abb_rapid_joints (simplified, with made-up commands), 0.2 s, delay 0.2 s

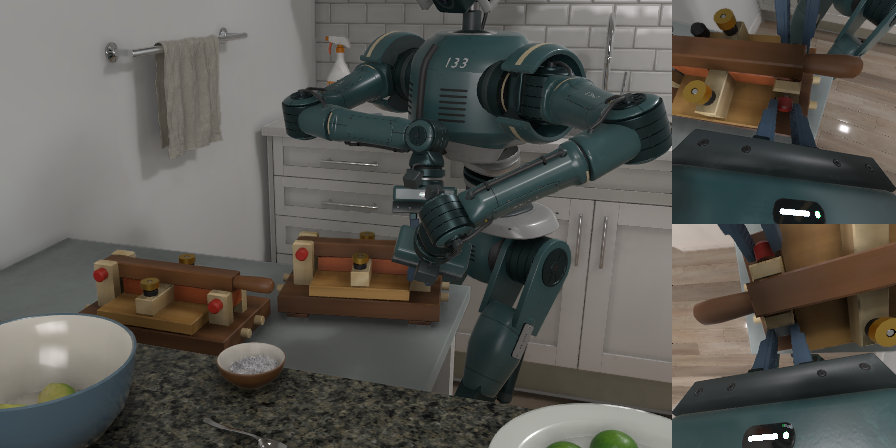R joints 79 -13 -94 95 -114 83 62, 301 190 77, 17 19 -97, 74 -68 0, 19. L joints 93 67 -115 94 138 -75 53, 371 268 77, -34 -64 -69, -73 64 -24, 19. Torso joints 406. Base. Camera 1114 1145 543, -52 -79 -31, -83 55 -1
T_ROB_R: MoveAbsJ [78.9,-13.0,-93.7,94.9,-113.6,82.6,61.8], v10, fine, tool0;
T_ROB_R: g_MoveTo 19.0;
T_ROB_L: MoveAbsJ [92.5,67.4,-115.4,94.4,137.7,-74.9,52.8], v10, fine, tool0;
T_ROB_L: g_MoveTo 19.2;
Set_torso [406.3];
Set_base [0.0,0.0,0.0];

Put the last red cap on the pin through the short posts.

T_ROB_R: MoveAbsJ [79.0,-12.9,-93.7,95.0,-113.8,82.3,61.6], v10, fine, tool0;
T_ROB_R: g_MoveTo 0.1;
T_ROB_L: MoveAbsJ [92.5,67.6,-115.3,95.4,137.5,-74.4,53.4], v20, fine, tool0;
T_ROB_L: g_MoveTo 1.3;
Set_base [0.1,-0.1,0.0];
